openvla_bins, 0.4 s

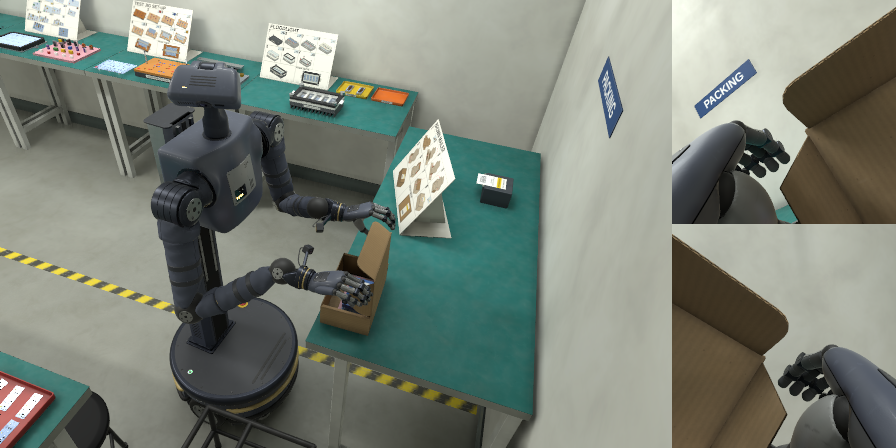R 62 201 1277, 74 64 22, 57 -41 -71, 57, tips 13 11 124, 21 83 125, 4 83 125, -13 84 121, -28 85 109. L 149 25 1493, 74 63 23, -63 54 56, 58, tips 12 -11 124, 21 -83 125, 4 -83 125, -13 -83 121, -27 -86 109. Base. Camera 1956, 5 -76 -65

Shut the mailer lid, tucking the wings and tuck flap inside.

128 127 129 128 128 128 155 129 128 128 128 128 128 128 128 128 128 128 128 128 128 128 127 129 127 128 128 128 155 130 128 128 128 128 128 128 128 128 128 128 128 128 128 128 128 128 128
